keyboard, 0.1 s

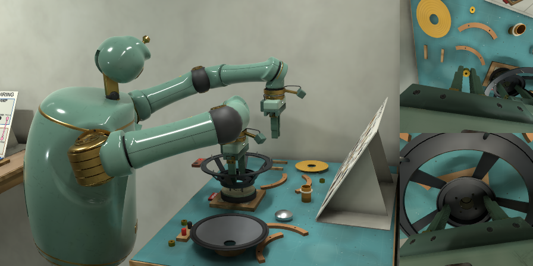R 80 538 1403, 0 100 0, -37 0 -93, 78. L 221 451 1553, 0 100 0, -38 0 -93, 15. Base. Camera 616, -2 27 96, 100 7 0

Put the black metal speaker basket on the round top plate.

R> f3 z3 L> x15
